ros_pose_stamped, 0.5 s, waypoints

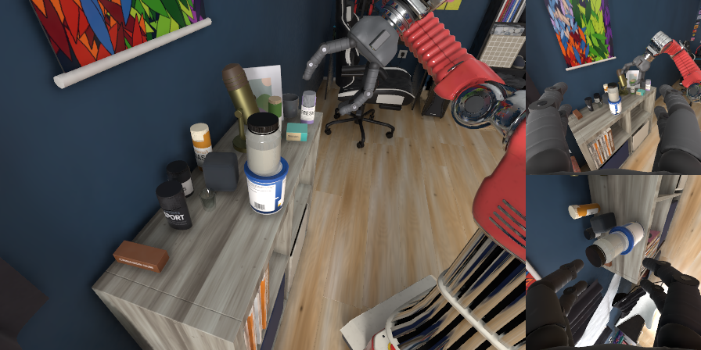R 402 -379 314, 61 -23 -76, -55 57 -61, 84, tips 18 -50 147, 18 50 146, -18 50 147, -18 -50 147. L 453 41 442, 9 -99 -7, -99 -8 -14, 126, tips 18 74 147, 18 -74 147, -18 -74 147, -18 74 147. Camera 749 51 535, -32 -70 -63, -90 43 -2
right_pose: {position: {x: 0.4018, y: -0.3789, z: 0.3144}, orientation: {x: -0.394, y: 0.851, z: -0.248, w: 0.243}}
right_gripper: {position: 0.0837}
right_thumb: {thumb_x: 0.0184, thumb_y: -0.0499, thumb_z: 0.1466}
right_index: {index_x: 0.0184, index_y: 0.0498, index_z: 0.1464}
right_middle: {middle_x: -0.0184, middle_y: 0.0499, middle_z: 0.1469}
right_ring: {ring_x: -0.0184, ring_y: -0.0500, ring_z: 0.1466}
left_pose: {position: {x: 0.4532, y: 0.0409, z: 0.4419}, orientation: {x: 0.504, y: -0.530, z: 0.535, w: 0.423}}
left_gripper: {position: 0.1261}
left_thumb: {thumb_x: 0.0184, thumb_y: 0.0740, thumb_z: 0.1466}
left_index: {index_x: 0.0184, index_y: -0.0741, index_z: 0.1465}
left_middle: {middle_x: -0.0184, middle_y: -0.0741, middle_z: 0.1465}
left_ring: {ring_x: -0.0184, ring_y: 0.0741, ring_z: 0.1465}

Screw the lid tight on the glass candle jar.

finished: true
